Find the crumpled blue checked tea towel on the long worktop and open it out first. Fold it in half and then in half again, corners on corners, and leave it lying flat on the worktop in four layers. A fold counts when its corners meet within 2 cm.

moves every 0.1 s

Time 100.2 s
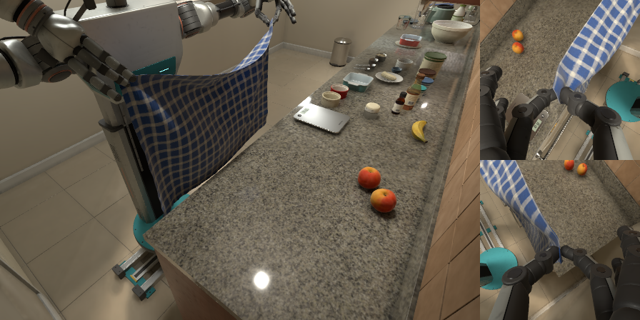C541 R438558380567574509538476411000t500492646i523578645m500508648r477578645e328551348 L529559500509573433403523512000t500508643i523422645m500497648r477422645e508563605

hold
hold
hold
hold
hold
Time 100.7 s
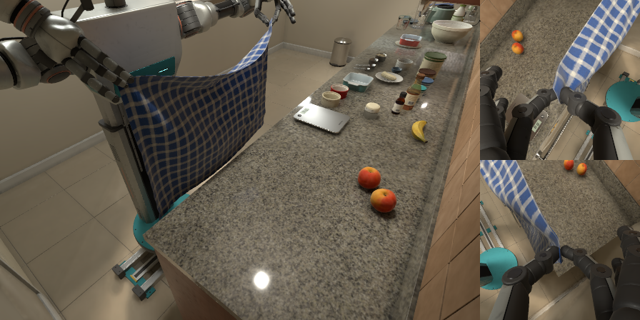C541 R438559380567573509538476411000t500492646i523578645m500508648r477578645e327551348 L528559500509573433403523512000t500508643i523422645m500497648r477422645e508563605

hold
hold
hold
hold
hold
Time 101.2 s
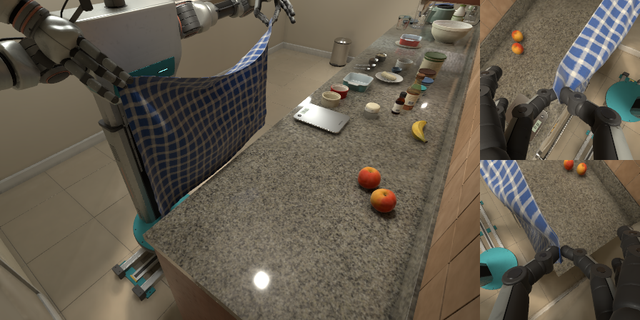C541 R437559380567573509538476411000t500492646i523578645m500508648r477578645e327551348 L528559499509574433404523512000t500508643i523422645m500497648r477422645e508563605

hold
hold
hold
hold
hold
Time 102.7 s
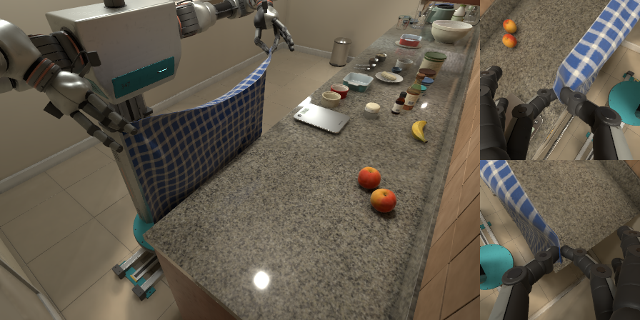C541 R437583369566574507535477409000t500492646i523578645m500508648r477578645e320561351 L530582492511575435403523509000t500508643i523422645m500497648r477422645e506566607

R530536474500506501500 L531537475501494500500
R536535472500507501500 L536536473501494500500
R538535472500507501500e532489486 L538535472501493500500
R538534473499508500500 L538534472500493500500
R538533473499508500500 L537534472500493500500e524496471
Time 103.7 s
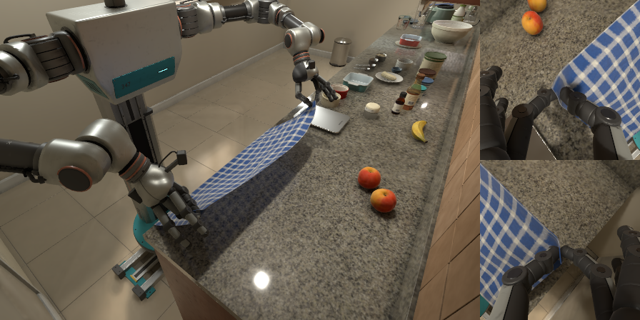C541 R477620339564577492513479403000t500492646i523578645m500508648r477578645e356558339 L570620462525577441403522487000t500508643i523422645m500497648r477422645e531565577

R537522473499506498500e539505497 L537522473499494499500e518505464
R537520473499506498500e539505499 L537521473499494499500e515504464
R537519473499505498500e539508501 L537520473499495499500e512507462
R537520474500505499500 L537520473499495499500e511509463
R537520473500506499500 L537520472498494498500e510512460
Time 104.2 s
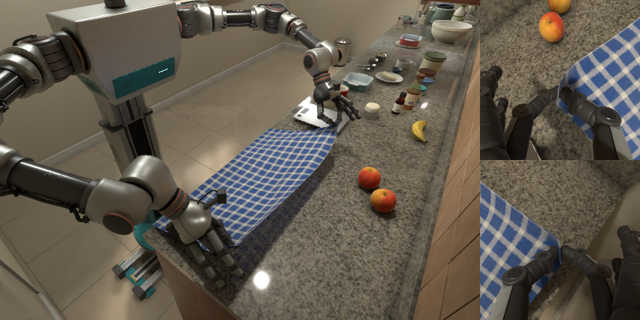C541 R496632324564576486504478402000t500492646i523578645m500508648r477578645e377563338 L589632447531576443405522478000t500508643i523422645m500497648r477422645e538569557

R537519474499506498500 L536519473499494498500
R534517476499505498500 L532517476499495499500
R528514480499504498500 L528514479499496499500
R520509486499503499500 L520510485499497499500
R513505491499502499500 L512505491499497499500
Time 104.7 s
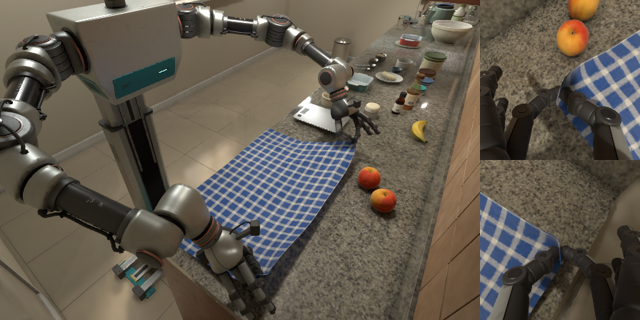C541 R510640313564575481498477403000t500492646i523578645m500508648r477578645e394573342 L603640436535575444407522472000t500508643i523422645m500497648r477422645e541577539

R507501496 L506502496
R502500500500501499500
R500499500
hold
hold
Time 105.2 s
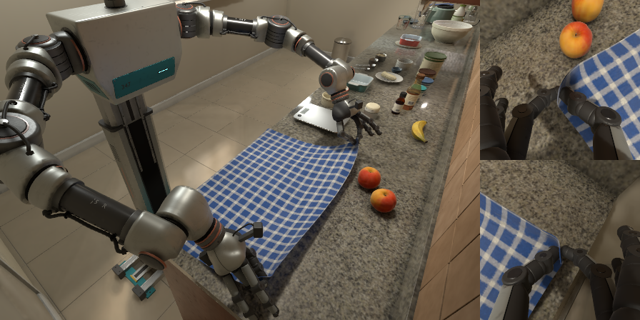C541 R511640313564574480496477403000t500492646i523578645m500508648r477578645e396574342 L604640435536575444407523470000t500508643i523422645m500497648r477422645e541577537

hold
L501499500
L501499501
hold
hold
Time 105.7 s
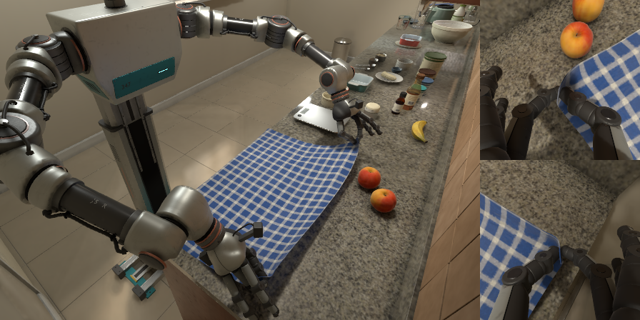C541 R511640313564574480496477403000t500492646i523578645m500508648r477578645e396574342 L604640436536574444407523470000t500508643i523422645m500497648r477422645e541577537

hold
hold
hold
hold
hold
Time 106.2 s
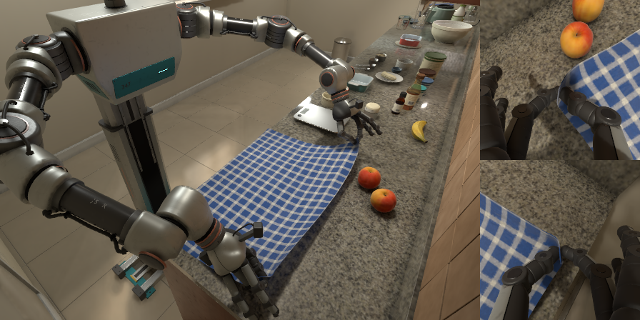C541 R511640313564574480496477403000t500492646i523578645m500508648r477578645e396574342 L604640436536574444407523470000t500508643i523422645m500497648r477422645e541577537

hold
hold
hold
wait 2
R502503499 L502503499
R504506497 L504506497
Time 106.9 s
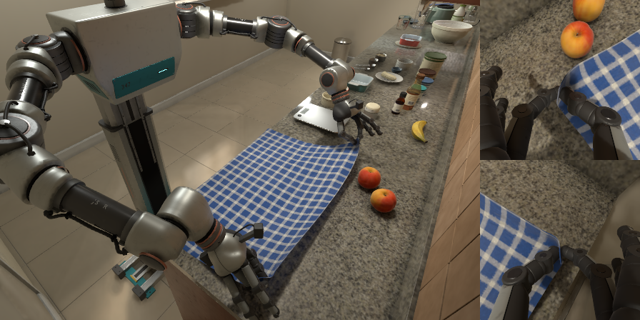C541 R512641313564574480496477403000t500492646i523578645m500508648r477578645e397574343 L605641435536575444407523470000t500508643i523422645m500497648r477422645e541578536

R507511494 L507511494
R511515492 L509516492
R513520491 L512520491
R514522490 L513522491
R513522490 L512521491
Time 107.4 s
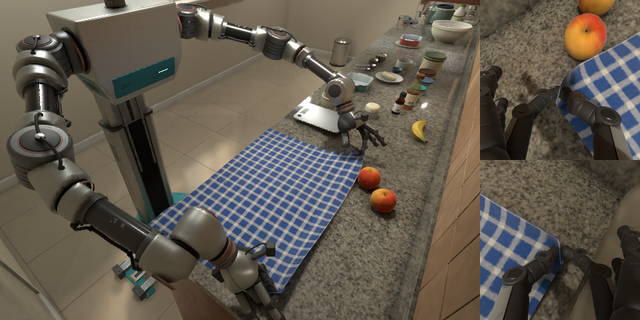C541 R518651308564574481497478403000t500492646i523578645m500508648r477578645e405584347 L611650431536575444407522471000t500508643i523422645m500497648r477422645e539586527

R512521491 L511520492
R509518493 L508519494
R506515495 L506516496
R504510496 L504511497
R503507498 L503506498
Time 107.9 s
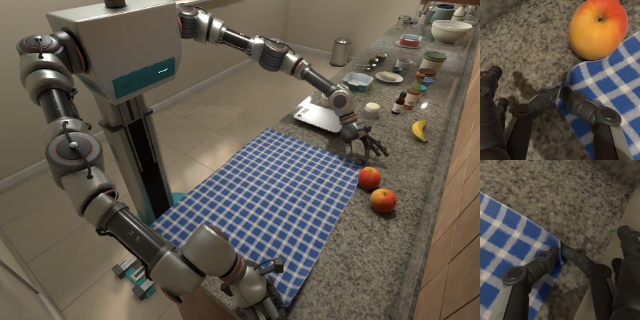C541 R522659305564574481497478403000t500492646i523578645m500508648r477578645e414593354 L614659428536575444407523471000t500508643i523422645m500497648r477422645e536594517

hold
R500501499
L500500500
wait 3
Rt500534477m500451459 Lm500546460
Rt500522486i500506497m500464474r500507497 Lt500482489i500494497m500533474r500494497
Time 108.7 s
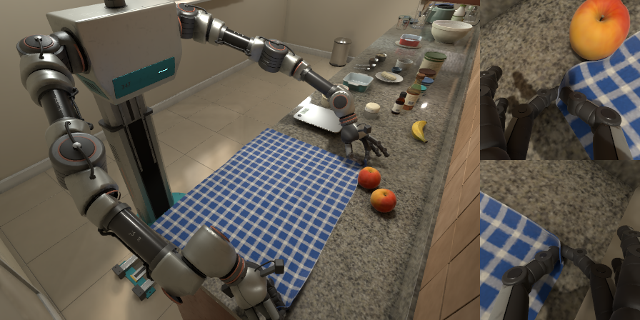C541 R522659305564574480496477403000t500492646i523578645m500508648r477578645e415594355 L614659428536574444407523470000t500508643i523422645m500497648r477422645e535595516

Rt500496497i500514492m500495493r500517491 Lt500504498i500486492m500502493r500484491
Rt500478499i500522486m500520498r500518489 Lt500520502i500481489m500478499r500481489
Rt500474499m500525498r500519487 Lt500523502i500483489m500473499r500483489
Rt500475500i500512491m500527501 Lt500524502i500487490m500472500r500488491
Rt500487500i500506495m500513500 Lt500512501m500486501
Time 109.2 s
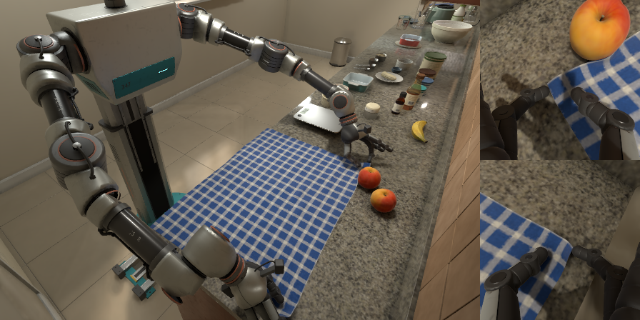C541 R522659305564574480496477403038t500472645i523599632m500528646r477600632e415594355 L614659428536574444407523470034t500526645i523402633m500475646r477401633e535595516

Rt500495500m500504500 Lt500504500m500497500
Lt500499500m500502501r500498498
R499499500t500501500 L500500501
L500499501
R499499499 L501499502r500498498
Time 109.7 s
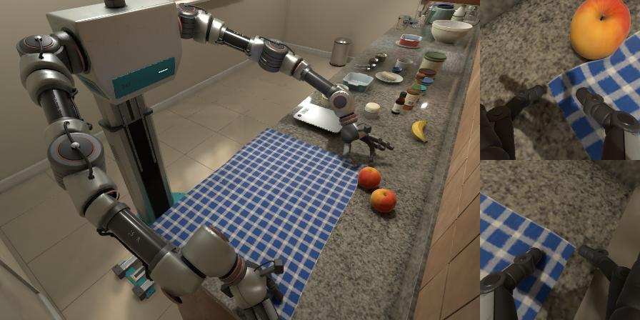C541 R522659305564574480496477403047t500467645i523602629m500532646r477602629e414594355 L614659428536574444407523470041t500530645i523398629m500472647r477399631e535594517

R499499499 L501498502
R498496499 L500496502
R497493500 L499493502
R496487500 L499487504
R494480500 L499481505
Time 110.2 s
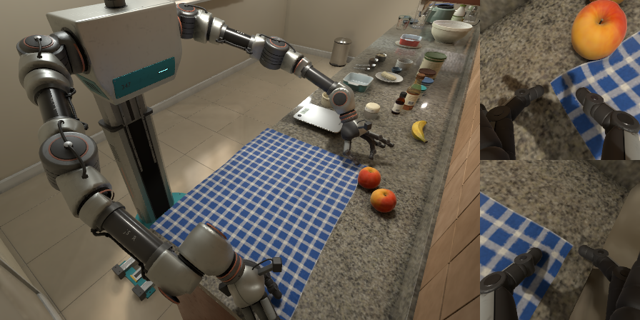C541 R521657304564574480496477403047t500467645i523602629m500532646r477602629e411591352 L614657429536575444407523470041t500530645i523398629m500472647r477399631e537592520

R493475501 L498475506
R492472503501501500500 L495472506
R488472510504503500500 L487473503501498501500
R484474520508505499500 L478476499503496503500
R479477532512509498500e469467485 L467479494505494504500
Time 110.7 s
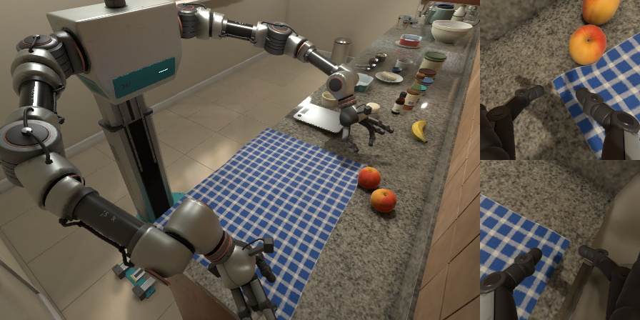C541 R516643307564574480493481402047t500467645i523603629m500532646r477602629e401578344 L610643432537575446408523468041t500530645i523398629m500472647r477399631e540580529

R474480541516512497500e467465486 L458483490506491505500
R471481547519514497500 L452485488507489506500e502463492
R471483551520515498500 L449487487507489506500e499465486
R472484553520516498500 L450487486507488505500
R473487554520517499500 L451489485508488504500
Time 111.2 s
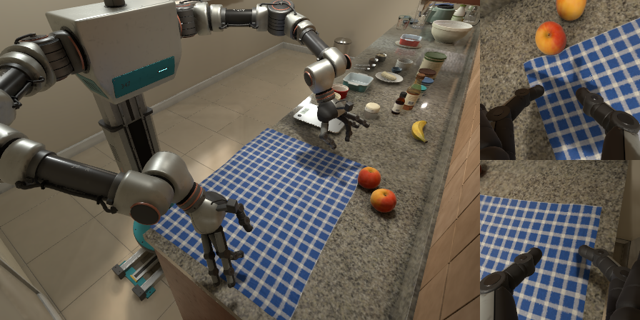C541 R502632331565575487468512406047t500467645i523603629m500532646r477602629e384560339 L586635427539583461413519454041t500530645i523398629m500472647r477399631e541560525

R476492555522518498500 L454492481509488503500
R480498557523520498500 L456495478510487501500
R483503558523523497500 L459498474510487499500
R485506560524525497500 L461501472511488498500
R485508560525525497500 L462502472511488498500
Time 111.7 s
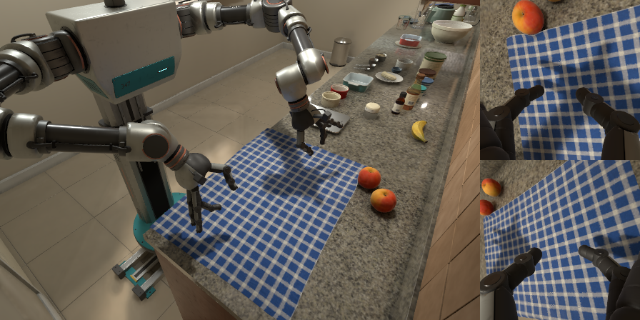C541 R490630362566575492438548437047t500467645i523603629m500532646r477602629e380558339 L563632417544588484426526438041t500530645i523398629m500472647r477399631e534553501

R486508559524524497500 L463502473510488497500
R487507553522522497500e514520501 L466502475509489497500
R489505545519519497500 L471501479508490498500
R492504533514514498500 L479501486506493499500
R496503521508508499500 L487501491503496499500
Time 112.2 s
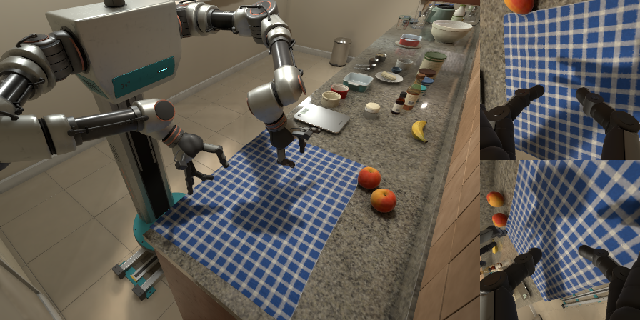C541 R483634392568573495427568491047t500467645i523603629m500532646r477602629e385569339 L544632404549587510442541430041t500530645i523398629m500472647r477399631e521555476

R499501510504504500500 L495500496501498500500
L499500499
hold
hold
B500500499
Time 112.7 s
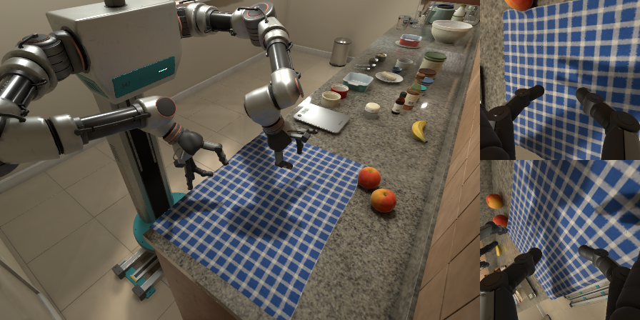C541 R483634394568573495427568497047t500467645i523603629m500532646r477602629e387570340 L543632403549586512443542429041t500530645i523398629m500472647r477399631e519555474

B500500491
B500500477
B500500460
R498500499 B500500447
B500500437
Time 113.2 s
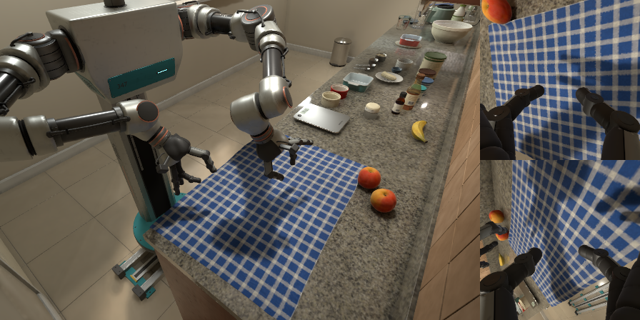C541 R472634385567573488427568504047t500467645i523603629m500532646r477602629e370570341 L532633387550587506436542436041t500530645i523398629m500472647r477399631e516555461

B500500432
B500500432
B500500438
B500500446
B500500458
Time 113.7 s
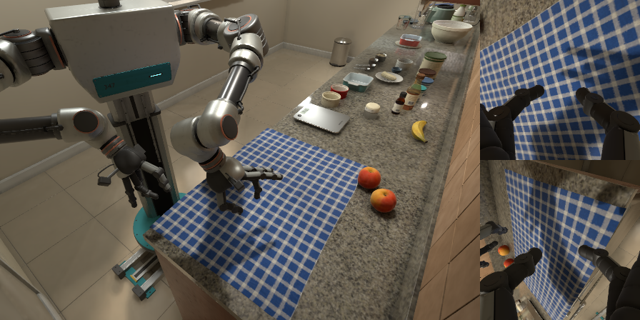C541 R443634370562573472430568522047t500467645i523603629m500532646r477602629e334570351 L502632357550586495422542453041t500530645i523398629m500472647r477399631e505555432

B500500474
hold
L502500501500500500500
hold
hold
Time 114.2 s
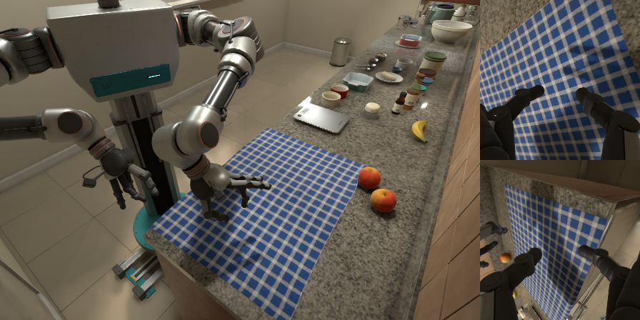C541 R438634368561573469431568525047t500467645i523603629m500532646r477602629e328570354 L497632353550586492420542457041t500530645i523398629m500472647r477399631e502555427

hold
R499501500
R499505500501501499500t500505500m500496500 L500500500
R498510500502503498500
R495518500503505497500m500496500
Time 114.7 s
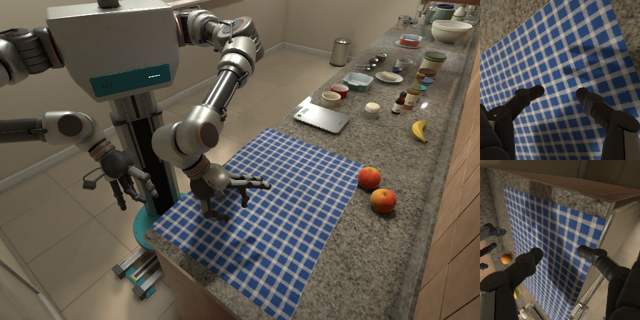C541 R437636368561573469432568527042t500470645i523603629m500529646r477602629e327572355 L497632352550586492420542457041t500530645i523398629m500472647r477399631e502555427

R493526501505507496500m500496500
R492533500506508495500t500512497i500498502m500483495r500496503e492525505
R493535500505507495500t500502500i500500499m500498500r500501500e492524505
R496534500504505497500t500509498i500498501m500488497r500497502e496523505
R499531499502504498500t500496501i500501499m500507503r500502498e499521504
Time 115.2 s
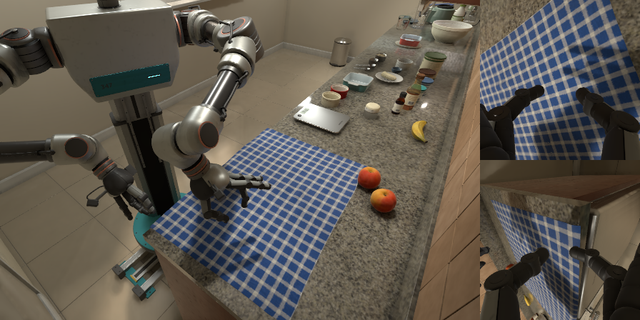C541 R434653368563571468442570541026t500476644i523600632m500520645r477601630e324585357 L496632352550586492420542457041t500530645i523398629m500472647r477399631e502555427

R501526498501502499500t500496501i500504496m500506502
R502522498i500504496
R502519498i500504496
R501516498i500502498
R500511500
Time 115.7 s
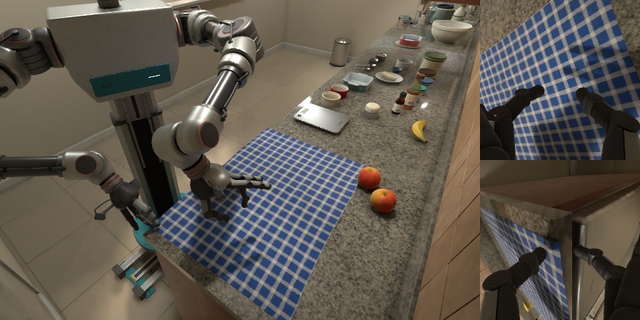C541 R435664367563571468443570543035t500473645i523599632m500526647r477602629e325592359 L497632352550586492420542457041t500530645i523398629m500472647r477399631e502555427

R498507502r500501500
R495504504i500502498
R494502504
R495501503
R496501502i500502498
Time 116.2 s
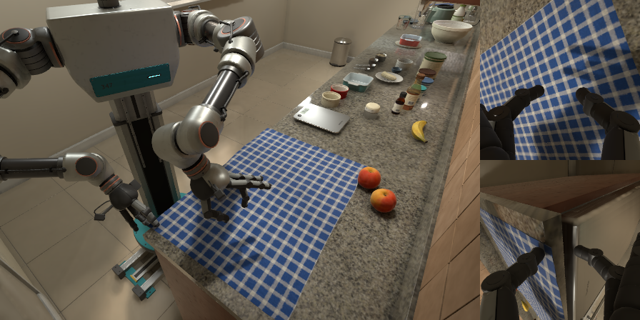C541 R433667368563570468443570543038t500471645i523597634m500526647r477603629e323594360 L496632353550586492420542457041t500530645i523398629m500472647r477399631e502555427

hold
R499501501t500503500
hold
Rt500504499
Rt500502499i500507494m500497500e503496498
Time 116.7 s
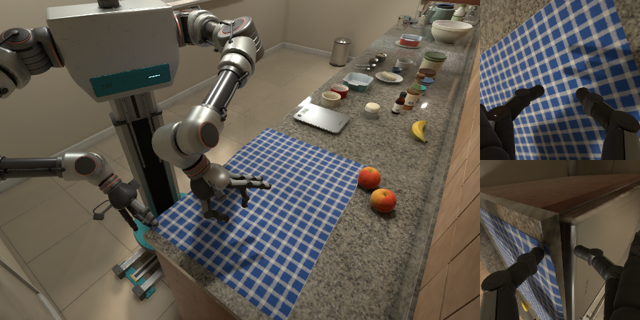C541 R432667369563570468443570543038t500470645i523596635m500526647r477603629e323594360 L497632353550586492420542457041t500530645i523398629m500472647r477399631e502555427

R501499499t500501499m500495500
R502498499
R502497499m500495500
R502497499m500495500
R501497499m500495500
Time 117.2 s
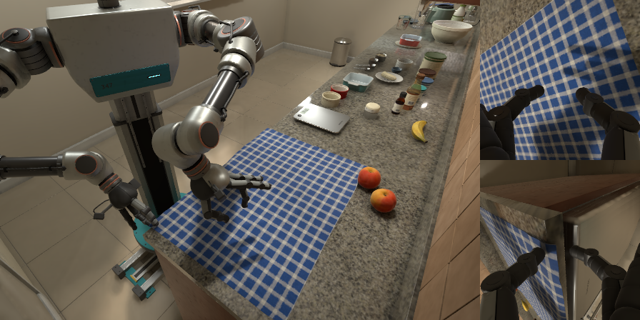C541 R433666368563571468443570543031t500471645i523601631m500520647r477603629e324593359 L497632352550586492420542457041t500530645i523398629m500472647r477399631e502555427

R501497499m500495500
R502497498m500495500
R502497498m500495500
R502497499m500495500
R502497499m500495500
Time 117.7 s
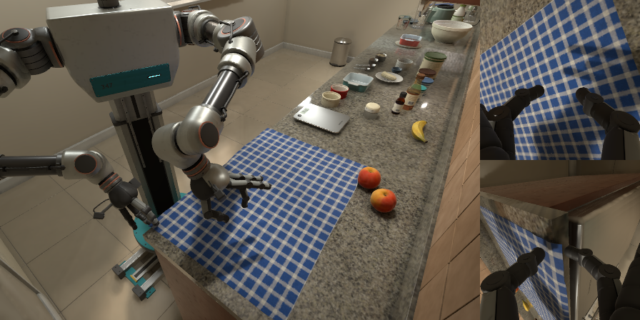C541 R434665368563571468443570543024t500471645i523601631m500513647r477603629e324592359 L497632352550586492420542457041t500530645i523398629m500472647r477399631e502555427

R501497499m500495500
R501497499m500495500
R501498499m500495500
R501499499m500495500
Rm500495500
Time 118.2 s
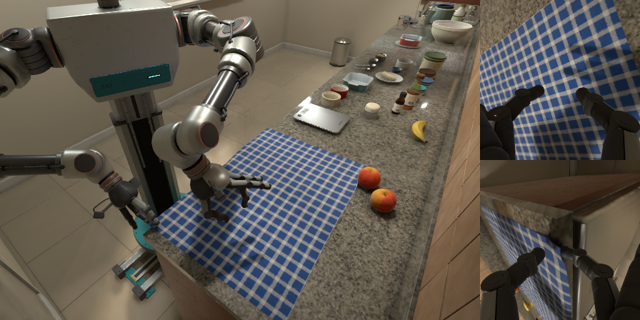C541 R434663367563571468443570543017t500471645i523601631m500506647r477603629e325591358 L497632352550586492420542457041t500530645i523398629m500472647r477399631e502555427

Rm500494500
Rt500504500m500493497
Rt500506499i500500499m500491495r500498502
Rt500507499i500499500m500490495r500497502
Rr500497502
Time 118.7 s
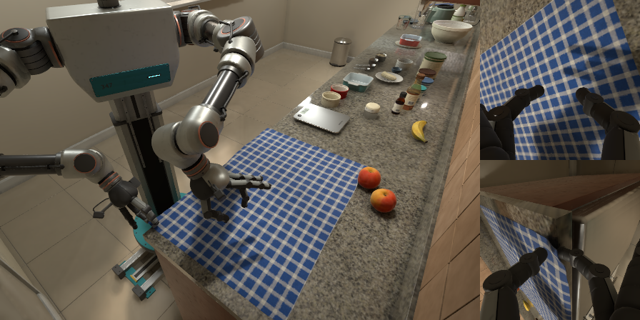C541 R434663367563571468443570543010t500475644i523598633m500503646r477601630e324591358 L496632352550586492420542457041t500530645i523398629m500472647r477399631e502555427

Ri500501499r500498502
Rt500502500r500497502
Rt500502500m500491497
hold
Rm500491496r500499501
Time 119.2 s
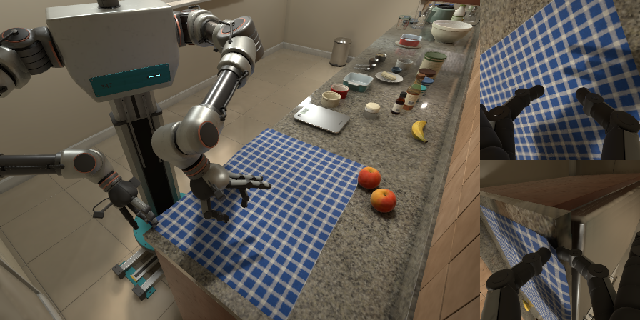C541 R434663367563571468443570543005t500479644i523596635m500501647r477596634e324591358 L496632353550586492420542457041t500530645i523398629m500472647r477399631e502555427

Rt500502500m500490496
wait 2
Rt500502500
hold
R502499499
R501498500
R500498500t500501500
hold
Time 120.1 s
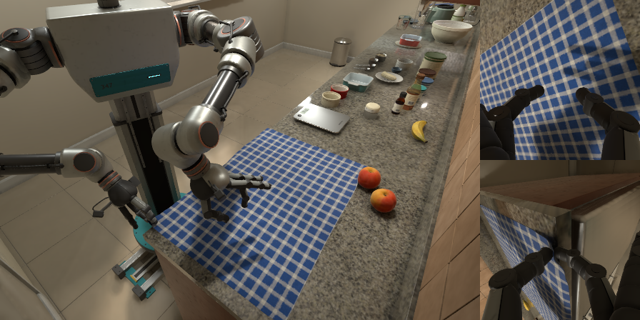C541 R434663368563571468443570543000t500482644i523596635m500499646r477596634e324591359 L496632352550586492420542457041t500530645i523398629m500472647r477399631e502555428

hold
Rt500503499i500503498m500492495
Rt500504499m500491495r500499501
Rt500505498i500502498m500489494r500498501
Rm500488493
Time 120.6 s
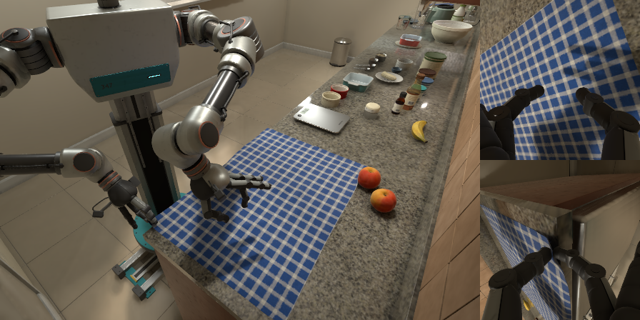C541 R434663367563571468443570543000t500481644i523598633m500498646r477596635e324591359 L497632352550586492420542457041t500530645i523398629m500472647r477399631e502555427

Rt500506498i500498501m500487493r500497502
Rt500507498i500494504m500486492r500495503
Rt500508497i500494505m500485491r500494504
R500499500t500509497i500493505m500484490r500494504 Lt500505500m500495500
R500496500i500493504m500483489r500494503
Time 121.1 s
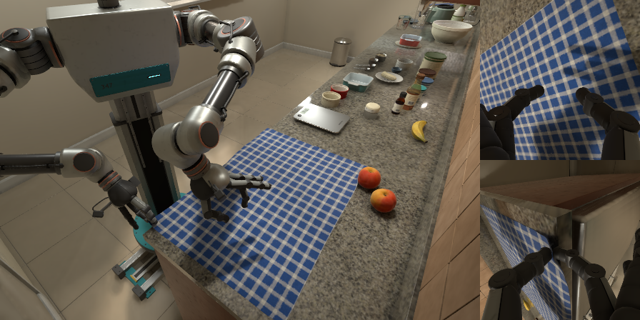C541 R434663367563571468443570543000t500481644i523593637m500498646r477589639e324591359 L497632352550586492420542457041t500530645i523398629m500471647r477399631e502555427

R501492500t500510496i500496503m500482488r500494504
R503488500t500511496i500495503m500481488r500494503
R505482500499498501500t500512496i500494503m500480487r500495503 L499500499
R507475500497495504500i500497501r500495503e510479493 L497501497
R510469501495491507500i500497502r500496502e516470491 L495501495
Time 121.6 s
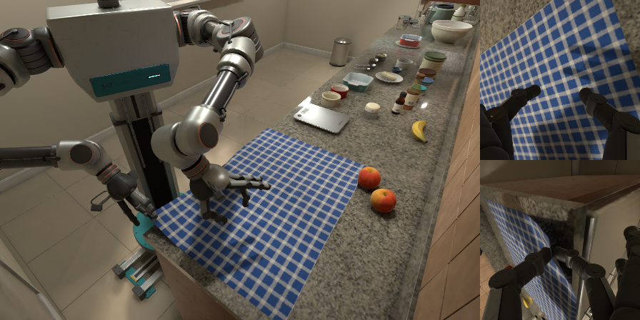C541 R435654368562571468440570539000t500482644i523583642m500497645r477581643e326585357 L496633352550586492420542457050t500534645i523398629m500467647r477399631e501556427

R514463500492486510500i500495502e521461490 L493502492
R517459501490482512500r500498501e527455492 L490503489
R519456503489480514500t500515494i500497501m500475483 L489504488
R519455506489480514500t500514494i500497501m500476484r500499501 L489503488500500499500
R518455509490480514500t500511496m500480487 L489504488501501498500
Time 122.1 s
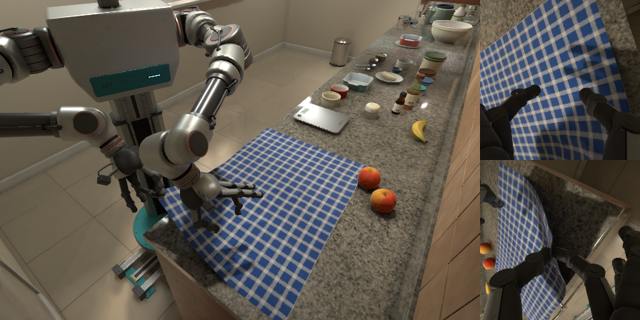C541 R443634368555579473420559508000t500482644i523579644m500497645r477579645e339562353 L491634347550586493421542457050t500534645i523398629m500467647r477399631e493559423

R517456512491481513500i500498501r500499500 L489505489501501497500
R517457516491482512500e528460506 L490506490501501496500
R516459517492484511500e527463508 L491505490501501496500
R514463515494486510500e522471508 L492505491501500497500
R511471512496488508500e516479507 L493504493501500498500
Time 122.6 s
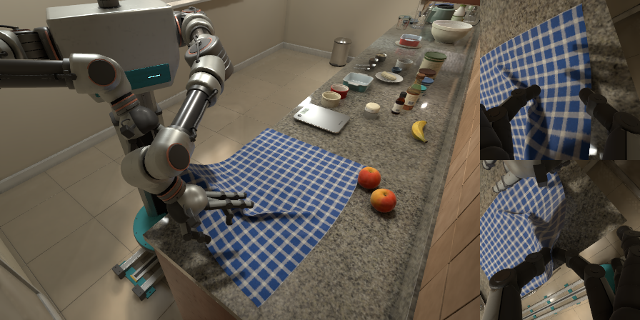C541 R453609377543587476412536469000t500482644i523577645m500497645r477577645e354542356 L486637341555583495423548459050t500534645i523398629m500467647r477399631e480565419

R507481508497492505500 L495503495
R504490504498495502500 L497502497500501499500
R502495501
hold
hold
